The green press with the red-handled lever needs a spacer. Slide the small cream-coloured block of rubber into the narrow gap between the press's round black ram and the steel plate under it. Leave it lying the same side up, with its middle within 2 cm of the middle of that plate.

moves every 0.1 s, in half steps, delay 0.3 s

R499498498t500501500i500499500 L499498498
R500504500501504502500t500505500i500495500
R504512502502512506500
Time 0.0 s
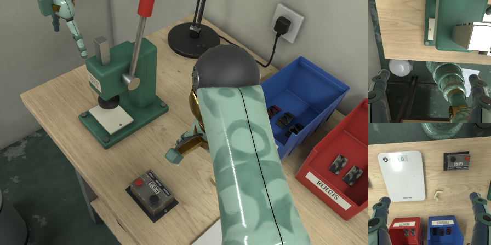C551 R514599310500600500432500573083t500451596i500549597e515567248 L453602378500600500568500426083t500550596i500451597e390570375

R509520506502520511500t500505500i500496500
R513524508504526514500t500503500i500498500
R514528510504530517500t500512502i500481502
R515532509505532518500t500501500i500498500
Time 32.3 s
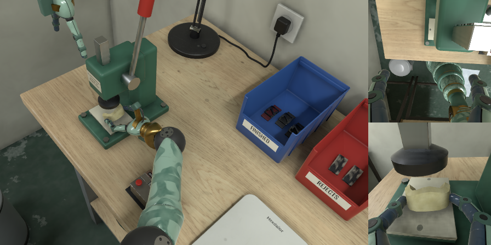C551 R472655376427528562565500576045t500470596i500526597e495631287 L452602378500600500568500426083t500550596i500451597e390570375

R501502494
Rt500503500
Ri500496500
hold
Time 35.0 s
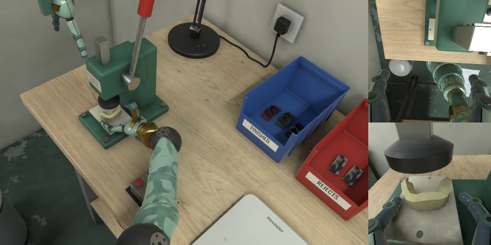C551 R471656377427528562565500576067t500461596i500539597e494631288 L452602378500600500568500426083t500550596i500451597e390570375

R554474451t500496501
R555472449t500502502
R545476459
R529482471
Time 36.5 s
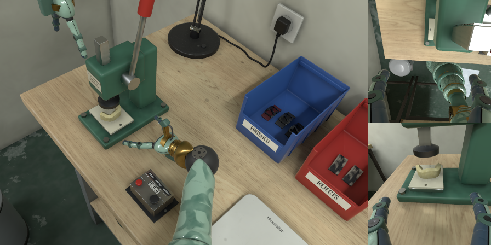C551 R488649362427528562565500576083t500450596i500549597e504630274 L453602378500600500568500426083t500550596i500451597e390570375

done
